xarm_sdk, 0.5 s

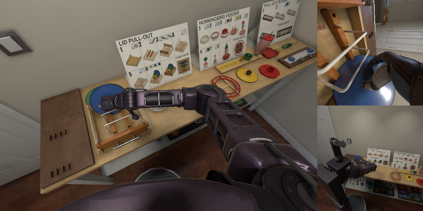R 469 184 119, 69 17 -70, -27 96 -3, 42, tips 12 12 104, 20 66 106, 5 67 105, -8 33 54, -18 33 48. Base. Head -5 58. Camera 120 -7 622, 53 -5 -84, -9 -100 0
arm.set_servo_cartesian([469.1, 184.2, 119.4, -177.6, 45.4, -162.8])
arm.set_gripper_position(448)
arm.move_thumb(12.4, 11.6, 104.3)
arm.move_index(20.1, 66.4, 105.6)
arm.move_middle(4.8, 66.9, 105.4)
arm.move_ring(-7.9, 33.4, 53.6)
arm.move_little(-18.2, 33.0, 48.3)
base.move(0.0, 0.0, 0.0)
head.move(-5.3, 57.6)

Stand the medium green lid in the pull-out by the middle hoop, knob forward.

arm.set_servo_cartesian([448.5, 178.8, 162.0, -177.5, 45.4, -162.8])
arm.set_gripper_position(432)
arm.move_thumb(12.4, 12.6, 104.3)
arm.move_index(20.1, 66.2, 105.6)
arm.move_middle(4.8, 66.2, 105.3)
arm.move_ring(-8.6, 33.3, 55.1)
arm.move_little(-18.2, 32.9, 49.5)
base.move(-0.2, -0.2, 0.0)
head.move(-5.5, 57.6)
